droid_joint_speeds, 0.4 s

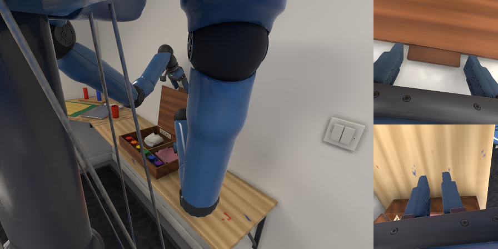R joints -36 5 107 -8 -108 -35, 419 -8 126, 14 -6 -99, -92 37 -15, 22. L joints 4 47 79 13 -96 -21, 757 210 357, 48 -19 -85, 38 93 1, 94. Torso joints 770. Base. Camera -232 -308 627, 82 40 -40, 45 -89 5

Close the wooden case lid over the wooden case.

[0.00, 0.00, 0.00, 0.00, 0.00, 0.00, 0.77, 0.01, 0.00, -0.01, 0.02, 0.01, 0.01, 0.26, 0.000, 0.000, 0.000, 0.000]
